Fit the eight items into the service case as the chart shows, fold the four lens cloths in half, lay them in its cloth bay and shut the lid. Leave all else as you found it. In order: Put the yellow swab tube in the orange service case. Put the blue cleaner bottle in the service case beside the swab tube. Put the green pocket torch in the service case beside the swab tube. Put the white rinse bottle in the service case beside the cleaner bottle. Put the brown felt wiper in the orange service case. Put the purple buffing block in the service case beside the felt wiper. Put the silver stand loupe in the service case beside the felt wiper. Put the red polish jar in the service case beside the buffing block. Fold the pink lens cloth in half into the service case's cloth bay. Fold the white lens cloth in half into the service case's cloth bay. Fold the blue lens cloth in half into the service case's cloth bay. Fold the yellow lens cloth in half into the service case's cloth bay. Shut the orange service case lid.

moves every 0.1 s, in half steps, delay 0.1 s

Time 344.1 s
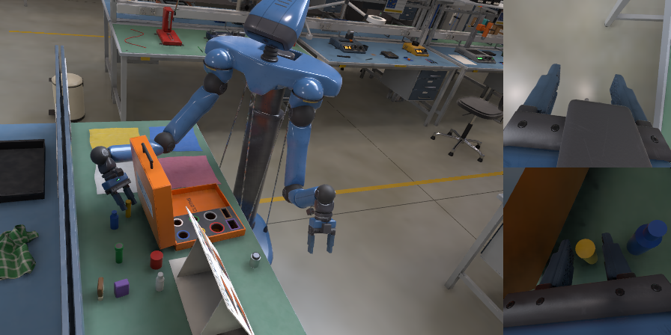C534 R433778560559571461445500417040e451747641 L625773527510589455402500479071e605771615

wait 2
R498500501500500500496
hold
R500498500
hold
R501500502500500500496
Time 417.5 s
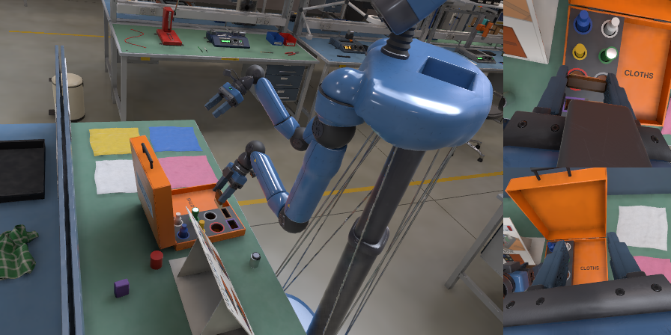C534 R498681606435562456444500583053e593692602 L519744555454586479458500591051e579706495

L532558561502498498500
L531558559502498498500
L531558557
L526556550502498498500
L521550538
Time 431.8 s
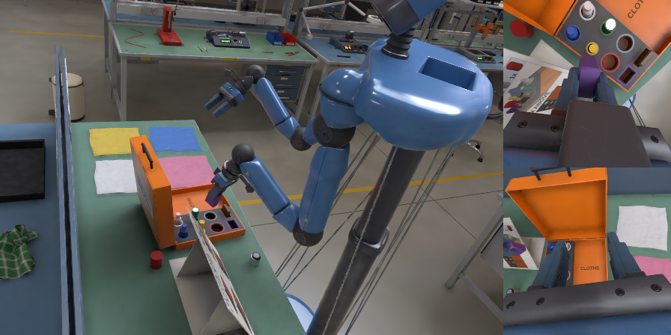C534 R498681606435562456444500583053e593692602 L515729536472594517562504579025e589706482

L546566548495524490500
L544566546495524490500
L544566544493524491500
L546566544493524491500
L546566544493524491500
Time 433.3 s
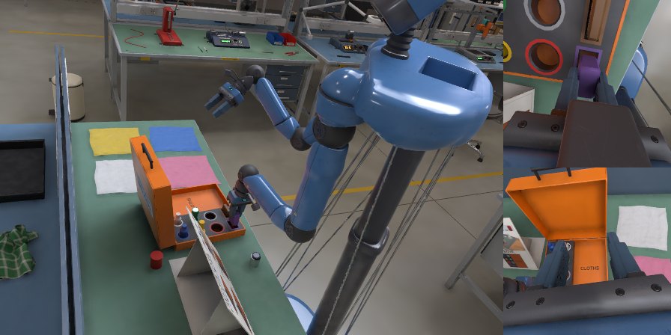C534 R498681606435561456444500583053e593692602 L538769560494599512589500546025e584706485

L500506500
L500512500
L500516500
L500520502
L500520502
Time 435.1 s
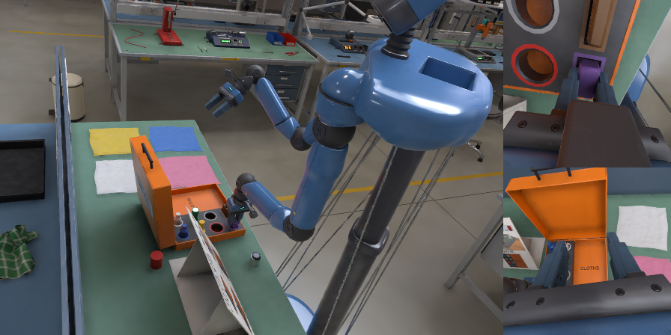C534 R498681606435561456444500583053e593692602 L538779560494599512589500546025e583706487

hold
L502498500
hold
hold
hold
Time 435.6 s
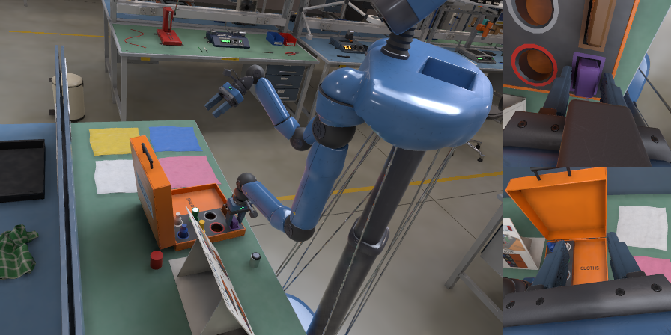C534 R498681606435561456444500583053e593692602 L538779560494599512589500546042e583706486

L500490500
L500478498
L501460494
L507450485500500500505
L521460462496500498500
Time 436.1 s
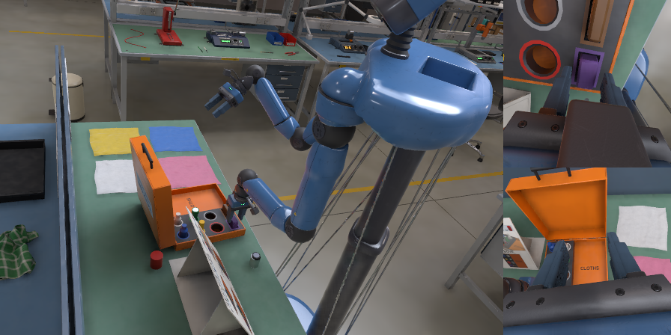C534 R498681606435561456444500583053e593692602 L539772560494599512589500546042e584706485

L535478437494498497510
L542490424494498497500
L543498422494498497504
L544504424494498497500
L544506426494498497500
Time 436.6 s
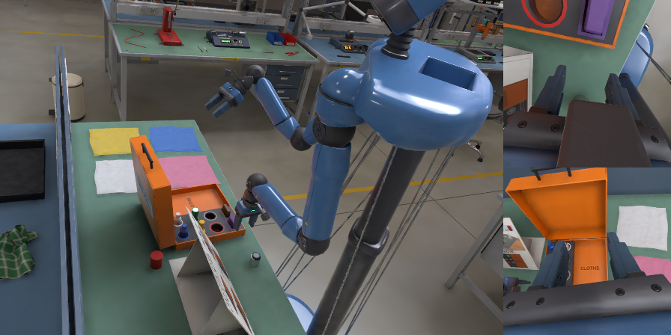C534 R498681606435561456444500583053e593692602 L549768542497600507588500547056e592705472

L542510428494496497500
L542514428494496497500
L538516434494498497500
L533514445
L523510462498500498500
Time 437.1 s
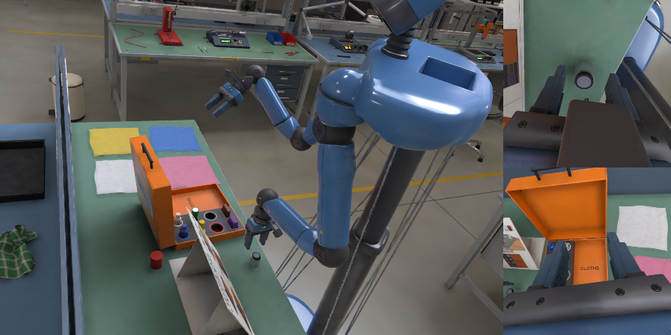C534 R498681606435561456444500583053e593692602 L560771523499600501587500549056e602699457

L514506477
L505504490
hold
L500500500
hold
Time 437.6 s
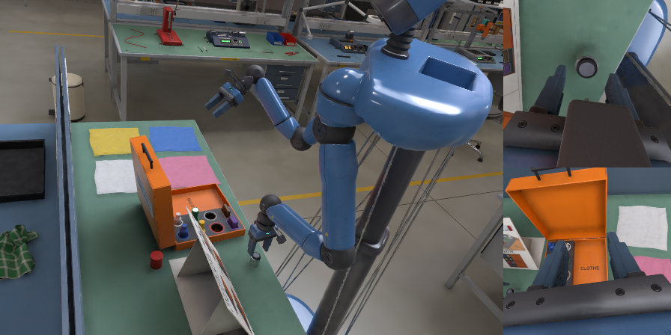C534 R498681606435561456444500583053e593692602 L562773518500600501587500549056e606697453

hold
L500502500
L500508500
L500514500
L502520500
L502526502
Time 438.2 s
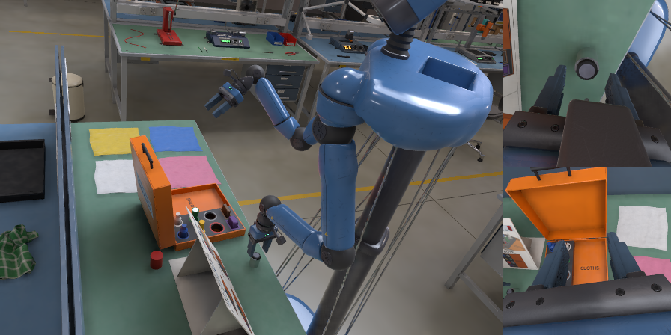C534 R498681606435561456444500583053e593692602 L562775518500600500587500549056e605697453

L500528502500500500497
L500526500500500500497
L500524500500500500497
L500516500
L500508500
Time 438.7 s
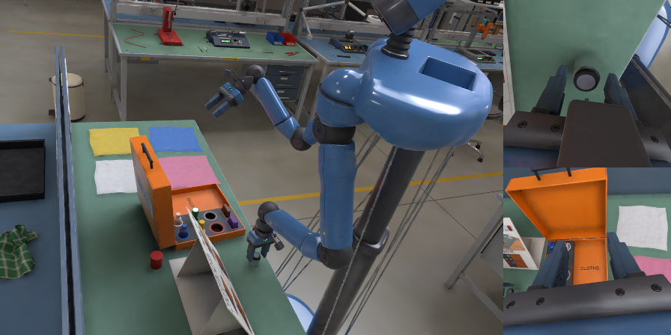C534 R498681606435561456444500583053e593692602 L562782518500600500587500549053e604698455

L500504500
hold
hold
L502500500500500500495
hold
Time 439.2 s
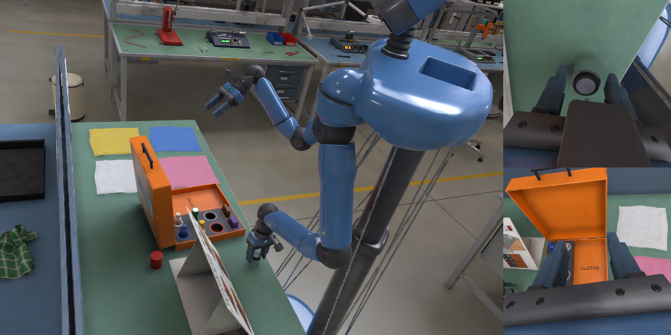C534 R498681606435561456444500583053e593692602 L562783518500600500587500549053e604698455

hold
hold
L500498500
L500498500500500500495
hold
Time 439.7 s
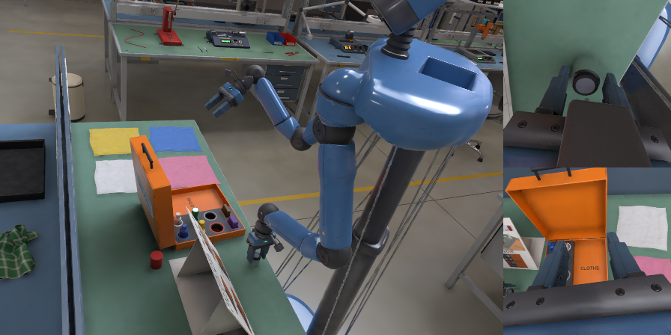C534 R498681606435561456444500583053e593692602 L563783518500600500587500549043e604698455

L500500500500500500495
hold
L500500500500498500495
hold
hold
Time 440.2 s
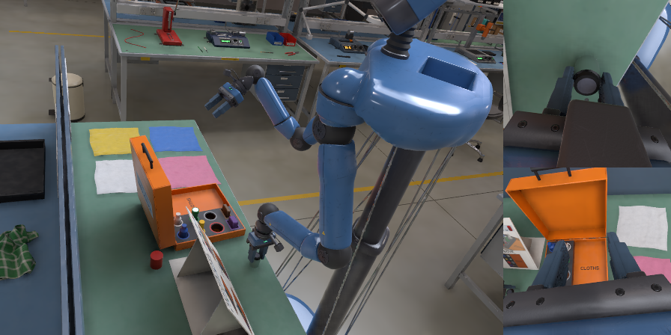C534 R498681606435561456444500583053e593692602 L563783518500600500587500550037e604698455

hold
L500500500500502500495
hold
hold
L500490500
L496480502
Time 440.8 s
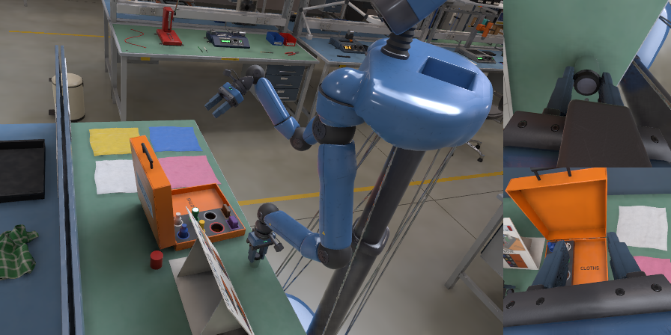C534 R498681606435561456444500583053e593692602 L563783518500600500587499549037e604698455

L481470516
L464464529
L450462543
L442462549
L438462554498498502500
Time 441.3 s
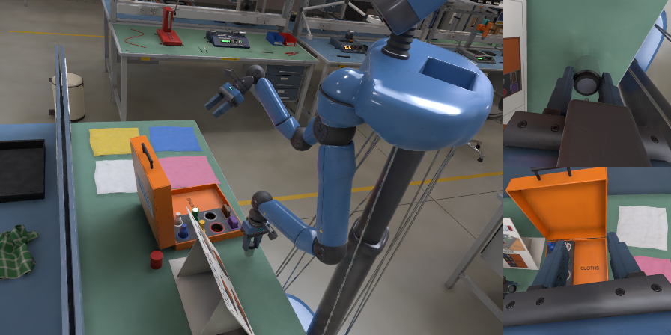C534 R498681606435561456444500583053e593692602 L554774525500600501587499549037e602700461

L436464554
L436468554
L439472556
L439476562
L439480564
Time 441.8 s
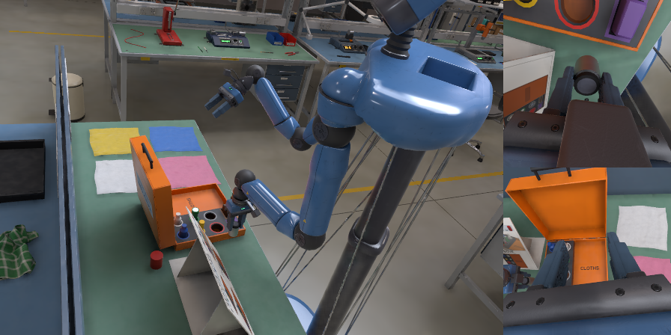C534 R498681606435562456444500583053e593692602 L537765541500600500587500550037e590706478

L441488565
L444496569
L446502569
L448508569
L455518560
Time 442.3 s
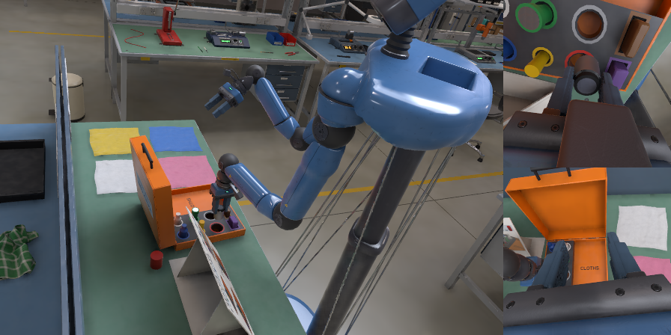C534 R498681606435562456444500583053e593692602 L521764559500600499587501550037e574705497

L466524547502502500500
L482524526
L495520507
hold
L502502498
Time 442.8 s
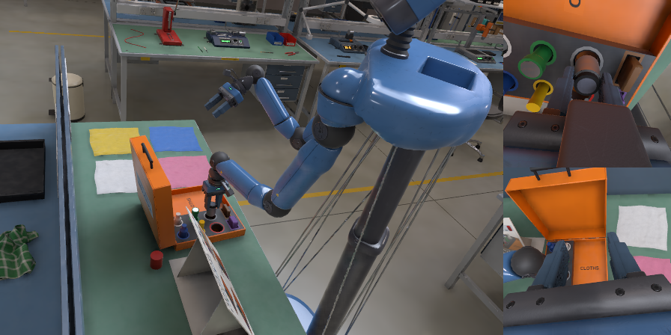C534 R497681606435562456444500583053e593692602 L514770568500600500587500549037e566702507

hold
hold
L500502500
L500506500
L500512500
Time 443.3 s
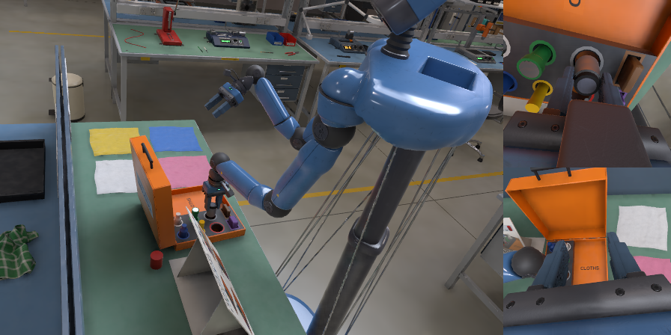C534 R498681606435561456444500583053e593692602 L514771568500600500587500549037e566702507

L500516500
L500518500
L500518500
L500520500
L500520500
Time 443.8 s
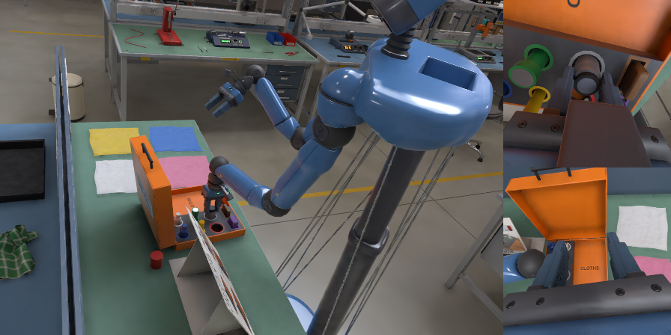C534 R498681606435561456444500583053e593692602 L514776568500600500587500549037e565702508

L500518500
L500516502
L500514500
L500508500
hold
